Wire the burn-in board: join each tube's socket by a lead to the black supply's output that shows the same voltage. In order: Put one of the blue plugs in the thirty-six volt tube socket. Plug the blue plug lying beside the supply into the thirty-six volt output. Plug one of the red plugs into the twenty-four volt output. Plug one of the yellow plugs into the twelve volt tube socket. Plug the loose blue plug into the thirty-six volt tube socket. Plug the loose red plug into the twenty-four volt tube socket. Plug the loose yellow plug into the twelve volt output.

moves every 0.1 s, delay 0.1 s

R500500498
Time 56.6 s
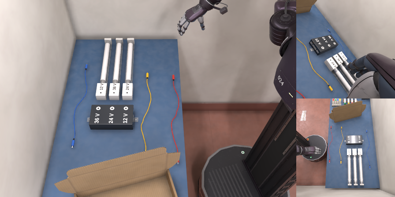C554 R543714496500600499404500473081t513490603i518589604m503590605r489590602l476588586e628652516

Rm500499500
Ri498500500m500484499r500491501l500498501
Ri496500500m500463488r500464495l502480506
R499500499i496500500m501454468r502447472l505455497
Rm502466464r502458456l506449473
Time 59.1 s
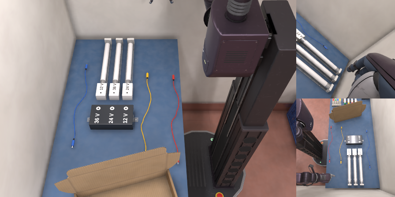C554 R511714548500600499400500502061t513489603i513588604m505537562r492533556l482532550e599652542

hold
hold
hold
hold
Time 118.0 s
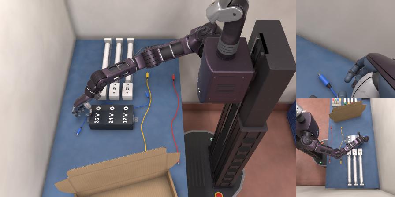C554 R418790434501588452400501500008t515525591i515554592m505536562r492534556l482533550e500753488

R495517492496506501500
R499509496
hold
hold
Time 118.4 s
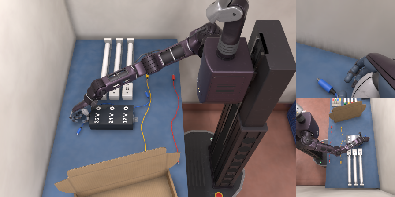C554 R416796432497585447400501508008t515525591i515554592m505536562r492534556l482533550e500754485

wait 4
R501499500
hold
hold
R501499499
hold
R501501496
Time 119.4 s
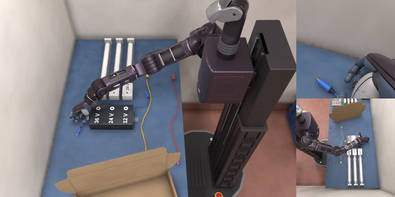C554 R416795432496585448400501508008t515525591i515554592m505536562r492534556l482533550e501754485

R500506490
R500510484
R499513480500500501500
R500513482
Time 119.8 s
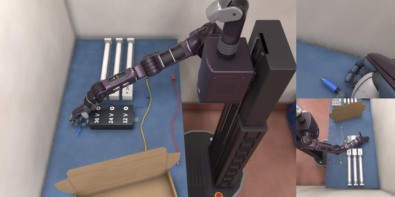C554 R415799427497585447400501508008t515525591i515554592m505536562r492534556l482533550e500754480

R500511489
R501507495
hold
R501502499
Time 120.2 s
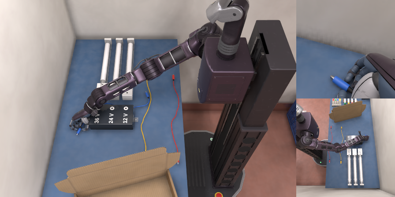C554 R415802424496585447400500508008t515525590i515554592m505536562r492534556l482533550e500754476

Ri499500500
hold
Rt500505500i500495500
hold
Rt500504500
R501502499i501495500
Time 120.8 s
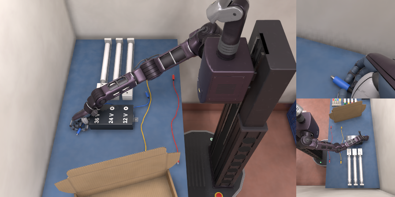C554 R415802424496585447400500508003t515528590i515552592m505536562r492534556l482533550e500754476

Rt500500499i501497499r500500499
Rt501507496i502491495m500500498r500500498l500500498
Rt501513493i502487492m500500497r500500497
Rt501514493i502487492l500500498
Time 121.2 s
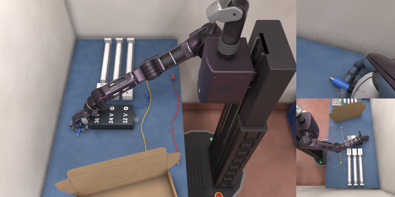C554 R415802424496585447400500508001t515529589i516549591m505536561r492534554l482533549e500754476

Rt501515493i501486492m500500497r500500498l501500498
Ri501486492r500500498
Rm500500497r500500498l500500498
Rt502514493i502486491r500500498l500500498
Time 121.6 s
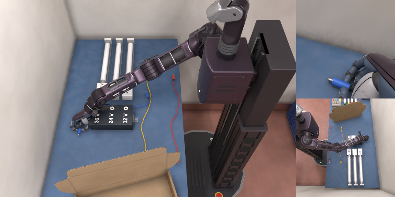C554 R415802424496585447400500508000t515530589i516548591m505536558r492533552l483533547e500754476

Rm500500497r500500498
R500498501
R500494501m500500498r500501498l500501498
R500488500t503513494i503488493m500501498
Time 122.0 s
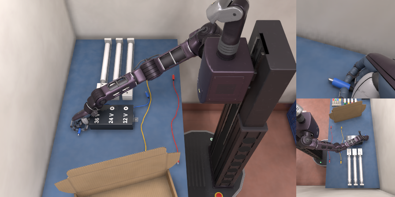C554 R415801424496585448400500508000t514530589i516548591m505536554r492534549l482534544e500754476

R501483499t502508497i501492496
R501480499t502506498i501494497r499501499l500501499e498496510
R501481500m500501499
R501487500
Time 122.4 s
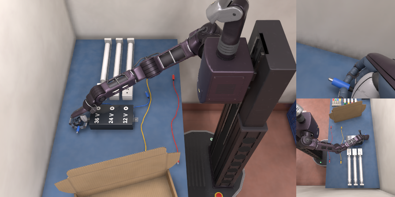C554 R415795424496585448400500508001t515529590i515549592m505538553r491535548l482535543e499753480

Rr500501499
hold
hold
R502496500503498500500
R503491501506494500500
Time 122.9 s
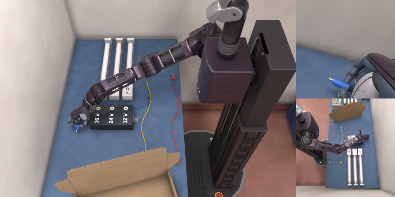C554 R415793424496585448400500508002t515529590i515549592m505538552r492536547l482535543e499752480

R504485502512489500500
R506483504517484501500
R507481504521481502500
R509481505523480503500t501507497i501493496r500501500
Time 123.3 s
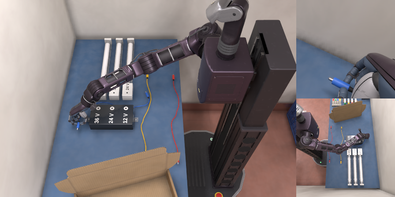C554 R417788426502593463400499491002t515529590i515549592m505538552r492536547l482535543e495747482

R509481505523479505500t501506497
R510482506522479506500t502508496i502492495
R510483505521479508500t502510496i502490494
R511483506521479509500t501508497i502492496
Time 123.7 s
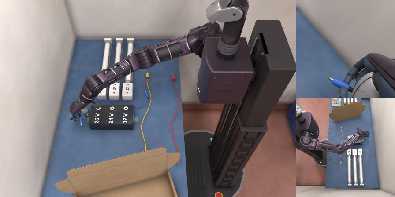C554 R420781429502600494407499464002t516529590i516548591m505538552r492536547l482535543e492741485

R512485508521479511500t500507497i501493496
R513486509520479512500t501508497i502492496
R514488510519479514500t501506497i501493496
R515489510517479515500t501508496i501492495
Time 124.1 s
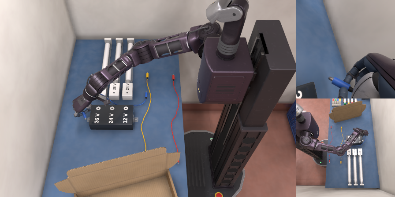C554 R424776434484597520421500439002t515529590i516549592m505538552r492536547l482535543e492738492

R516490510516480516500t501507497i500493496e505494527
R516490511515480517500t501506498
R516491512514479518500t501507497
R516493513513479519500
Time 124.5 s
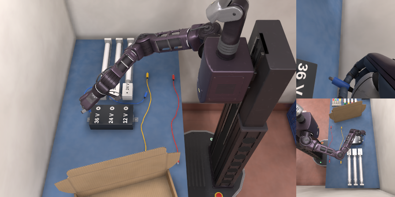C554 R429771439456584532441499419002t516529590i515548591m505538552r492536547l482535543e495737503

R517497514511479520500t501506497
R517500515509480520500
R516503515508480521500t501507497
R513507514507481521500t501506498
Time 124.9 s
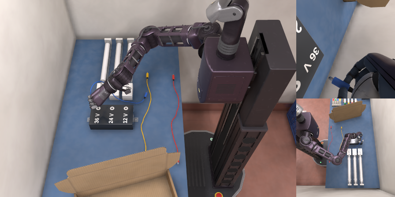C554 R434770444428564526466500406002t516529590i515548591m505538552r492536547l482535543e503738517

R507515510505484517500t501507497
R502522506503488513500
R499522502501493507500
R499517501
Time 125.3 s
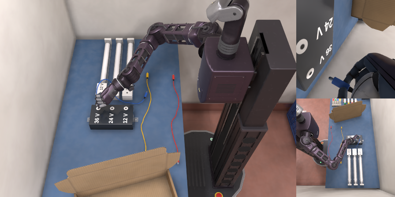C554 R436775448412545513485500401002t516529590i515548591m505538552r492536547l482535543e510744522

R499509500
R500503499500500500500
R500500499
hold
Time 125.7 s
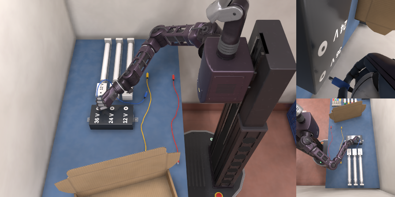C554 R435779448411544512487500401002t516529590i515548591m505538552r492536547l482535543e511745521

hold
R499502498504500500500
R497504497507500500500
R498506497507500500500
R499506499
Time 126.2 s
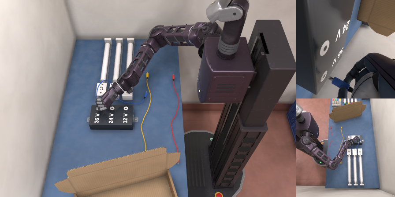C554 R435780448411543514487506401002t516529590i515548591m505538552r492536547l482535543e509744520

R501507500
R501507500
R501505499
hold
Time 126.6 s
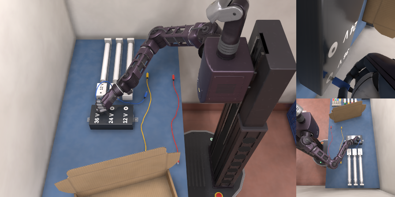C554 R435782448411543515487507401002t515529590i515548591m505538552r492536547l482535543e510746519

R500502499t502509497i502491495
Rt502510496i502490494
Rt502512495i503488493
Rt502515492i503485490m500500501
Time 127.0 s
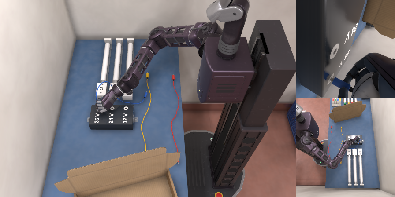C554 R435783448411543515487507401001t515529590i515548591m505538552r492536547l482535543e510746519

R500502500t504522486i505480484
R500503501t504522485i505479483
R500505502t504523485i505478482
R500506501t504522486
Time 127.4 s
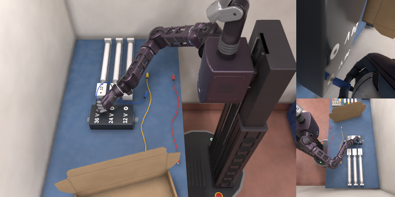C554 R435783448411543515487507401000t515531589i515548591m505538553r492536547l482535543e510746519

R500507501
R501507501
hold
hold
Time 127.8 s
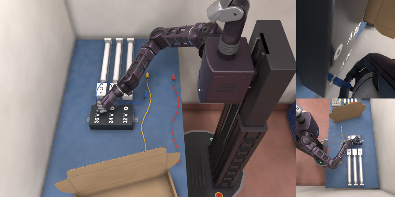C554 R435784448411543515487507401000t515531589i515549591m505538553r492536547l482535543e510747519

hold
R500505501
hold
R501505500
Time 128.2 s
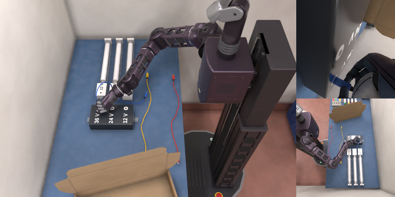C554 R434784448411543515487507401000t515531589i515549591m505538553r492536547l482535543e510747519

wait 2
R501502500500500500500t503512494i503487492
R501500499t501500500i500499500
R500499499t500498500i500502500
R501498499t500496500i500504500
R505496499t499492500i499508499m500499502r500500501l500500501
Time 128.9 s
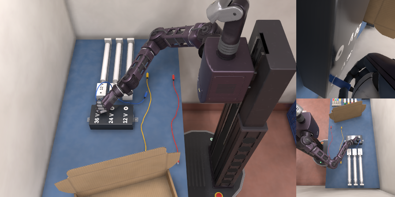C554 R435784448411543515487507401004t515528589i515551592m505538553r492536547l482535543e510747519

R511491498t499491501i499508500m500499505r500500503l501498502
R518480497t499495501i499505500m500499506r500499503l500498504
R521467497t500499501m500499506r500498505l500499503e498483513
R516450497i500499500m500500504r500499503
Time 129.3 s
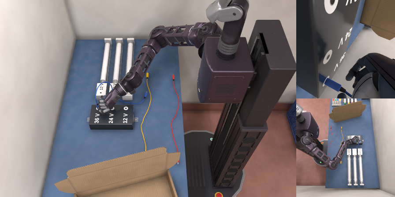C554 R440777447411543515487507401014t514521590i514559591m505536560r492535551l482533546e511744522

R508441498i500499500r500500503l500500503
R502445498m500500501r500500502l500500502
R501459499m500500501
R500477499l500500501
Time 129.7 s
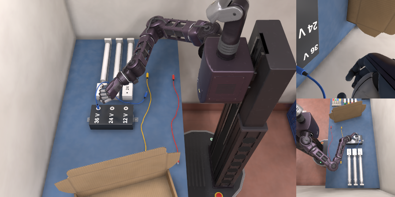C554 R442757447411543515487507401014t514521591i514558591m505536562r492535554l482533548e507732525

Rr500499501
hold
Rl501500501
R501500499r500500501
B499502498
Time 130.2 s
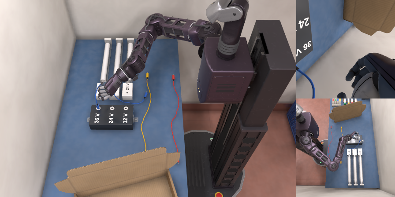C554 R442755447411543515487507401013t514521591i514558591m505537562r492534555l482533550e506731525

B497509492
B495520483
B493531474
B490541465
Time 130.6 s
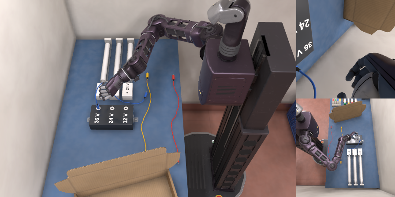C554 R445755446412543519482507402013t514521591i514558591m505537562r492534556l482533550e512731521

B488550458
B487557451
B486562447
B485565444
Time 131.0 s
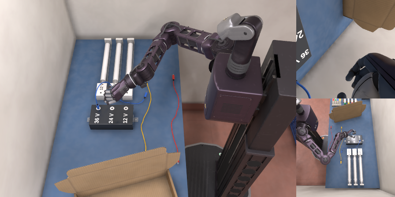C554 R452755440415543531469507405013t514521591i514558591m505537562r492534556l482533550e528731506

B485567443
B485568441
B485567442
B486562446
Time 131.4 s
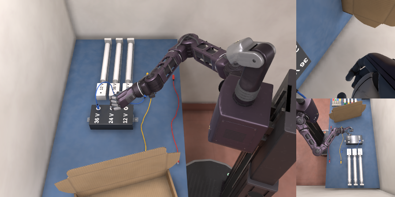C554 R459755433421543544454507412013t514521591i514558591m505537562r492534556l482533550e546731485

B487559450
B488552456
B489543463
B491534470
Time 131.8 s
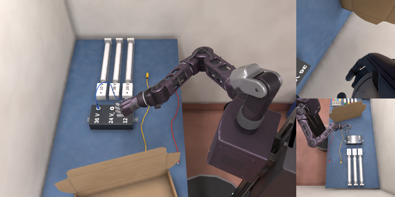C554 R464755426428543555442507418013t514521591i514558591m505537562r492534556l482533550e557731467

B494523480
B497512489
hold
hold
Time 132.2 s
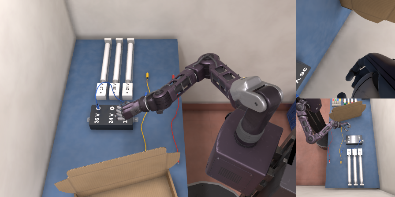C554 R465755424430543557439507421013t514521591i514558591m505537562r492534556l482533550e560731461

hold
hold
hold
hold
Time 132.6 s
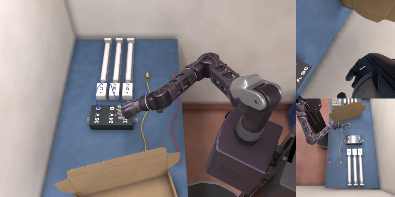C554 R465755425430543557439507421013t514521591i514558591m505537562r492534556l482533550e560731461

hold
R506503506499503499500t500501500
R513506515498507499500t501506498i501494498m500500499r500500499l500500499
R523511528497513498500t500502500i500498500m500500501r500500499l500499500
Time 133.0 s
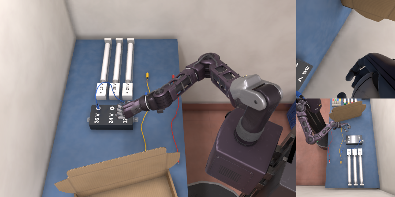C554 R468756427433544560436506423011t514523590i514556591m505537562r492534556l482533550e562732462

R531515538496518497500t501508497i501492497m500500499r500500499l500500499
R536518545495521496500t500498501i500501501m500500501r500500501l500500501
R538519548494522496500r500500501
R539520549494522497500
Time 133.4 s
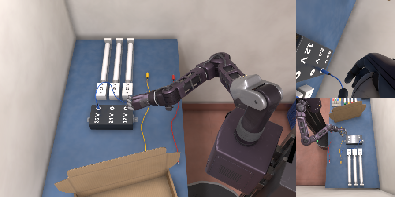C554 R481763444452551571419505442008t515525590i515554591m505536562r492534556l482533550e576733464

R539520548494522498500e536493504
R539520549494522498500
R538519549494522498500
R538519550494522499500
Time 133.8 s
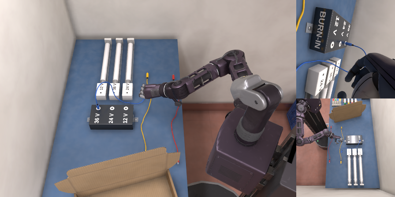C554 R498771464475559577406503467011t514523591i515555591m505536563r492534556l482533550e590730465

R538520550493522499500
R539520550493522500500
R539520550493522500500
R538519550494522501500
